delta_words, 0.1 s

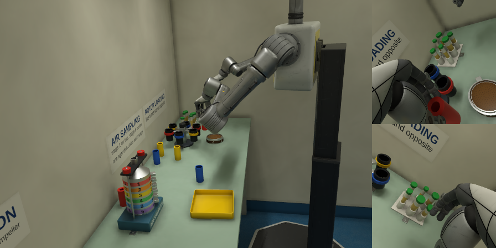R 147 537 2026, 1 100 -1, -95 1 30, 64, tips 12 11 134, 26 91 136, 7 91 136, -11 43 71. L 63 578 1727, 0 100 0, 55 0 -83, 28, tips 15 -28 134, 26 -72 135, 6 -72 135, -11 -45 63. Base. Camera 1589, -3 33 94, 100 8 0

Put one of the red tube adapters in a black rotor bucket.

R right 0 close 1t500500500i500500500m500500500r500500499 L left 24 up 20 away 48 cw 1 close 14t501481495i498510497m500508497r500499498 B500500500
